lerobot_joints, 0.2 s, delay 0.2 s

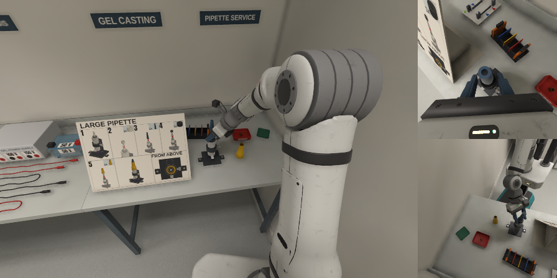R joints -12 21 111 51 35 89, 587 209 158, 27 51 -82, 89 -46 1, 45. Torso joints 432. Camera 6 159 670, 73 8 -67, 11 -99 0
{"j1.pos": -11.6, "j2.pos": 21.0, "j3.pos": 111.4, "j4.pos": 50.9, "j5.pos": 34.9, "j6.pos": 89.0, "grip.pos": 41, "t1.pos": 432.3}

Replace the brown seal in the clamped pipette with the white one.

{"j1.pos": -8.8, "j2.pos": 32.7, "j3.pos": 91.8, "j4.pos": 37.9, "j5.pos": 66.9, "j6.pos": 61.4, "grip.pos": 41, "t1.pos": 432.3}
